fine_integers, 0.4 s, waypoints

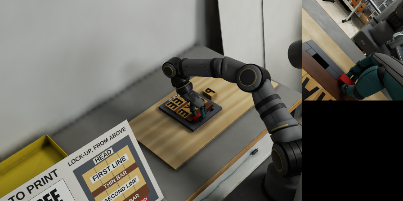R 472 -40 51, -1 0 -100, -100 -1 1, 15, tips 13 24 104, 18 51 105, 3 52 105. Base. Camera -239 719 1082, 59 -45 -67, -67 -74 -9
47192,-4043,5067,22306,-22048,-54,1489,1285,2422,10424,1770,5146,10545,313,5195,10505,0,0,0

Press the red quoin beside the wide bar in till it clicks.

47467,-4055,6056,22327,-22046,-43,2104,1286,2170,10424,1773,5561,10541,312,5532,10502,1,4,0
